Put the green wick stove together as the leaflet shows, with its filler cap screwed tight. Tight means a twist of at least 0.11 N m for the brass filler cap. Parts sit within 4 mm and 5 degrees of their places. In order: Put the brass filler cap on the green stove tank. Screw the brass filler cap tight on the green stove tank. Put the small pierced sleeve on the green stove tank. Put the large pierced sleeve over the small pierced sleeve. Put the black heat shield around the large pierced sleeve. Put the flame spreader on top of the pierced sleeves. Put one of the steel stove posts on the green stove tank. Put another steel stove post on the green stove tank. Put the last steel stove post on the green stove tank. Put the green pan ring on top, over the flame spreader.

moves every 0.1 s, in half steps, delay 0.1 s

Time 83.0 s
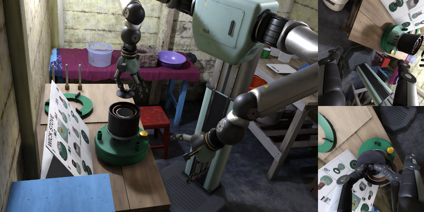C531 R487644507500600501596500472010t500486645i523587641m500513646r477578645e463543570 L545655426465584542446445564126t500576645i523426646m500426647r477426646e633557424

R509502434
R506512452
R503518472
R501518489
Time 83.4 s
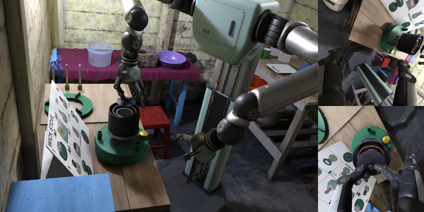C531 R489646495500600501596500473010t500486645i523587641m500513646r477578645e468543559 L545655426465584542446445564126t500576645i523426646m500426647r477426646e634557424

R502512499
hold
hold
hold
hold
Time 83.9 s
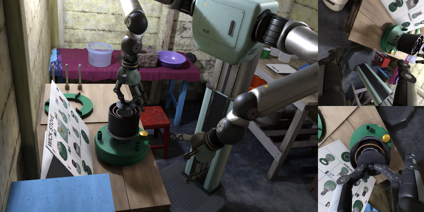C531 R489647494500600501596500473010t500486645i523587641m500513646r477578645e468544558 L545655426465584542446445564126t500576645i523426646m500426647r477426646e634557424

R499498506
R498498507
hold
hold
hold
